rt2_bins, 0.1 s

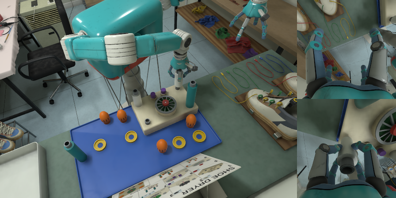R 364 47 958, 0 1 -100, -75 -66 -1, 32, tips 0 -22 122, 24 0 122, 0 24 122, -22 0 122. L 521 298 1145, 0 0 -100, 0 -100 0, 126, tips 0 73 123, 73 0 123, 0 -73 123, -73 0 123. Base. Camera 761 -469 1631, -48 37 -80, 70 71 -9

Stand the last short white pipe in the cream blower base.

0 128 128 128 128 128 128 220 128 128 128 128 128 128 129 128 128 128 128 128 128 128 128 128 128 128 0 128 128 128 128 128 128 128 128 128 128 128 128 128 128 128
